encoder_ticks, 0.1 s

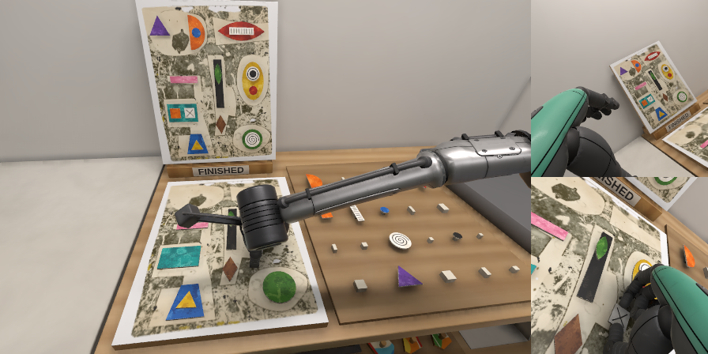R joints 113 32 -114 119 56 -78 108, 479 -55 14, -1 1 -100, 97 -23 -2, 11, tips 17 28 107, 18 65 108, 6 44 74, -10 40 66, -21 39 60. L joints 121 129 -80 130 137 -51 -24, 355 363 303, 49 -45 -75, -72 26 -64, 96, tips 15 12 123, 21 -106 124, 4 -106 125, -13 -107 122, -28 -104 102. Torso joints 208. Base. Head -9 26. Camera 166 -14 423, 80 -14 -58, -15 -99 3
3339,2408,747,3400,2681,1165,3281,11,17,28,107,18,65,108,6,44,74,-10,40,66,-21,39,60,3427,3520,1134,3526,3606,1469,1776,96,15,12,123,21,-106,124,4,-106,125,-13,-107,122,-28,-104,102,208,0,0,2048,1947,2344

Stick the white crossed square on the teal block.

3337,2409,746,3402,2681,1165,3281,9,17,30,106,18,64,107,6,44,71,-10,40,63,-21,39,58,3427,3520,1135,3525,3606,1469,1777,96,15,12,123,21,-106,124,4,-106,125,-13,-107,122,-28,-104,102,208,0,0,2048,1947,2344
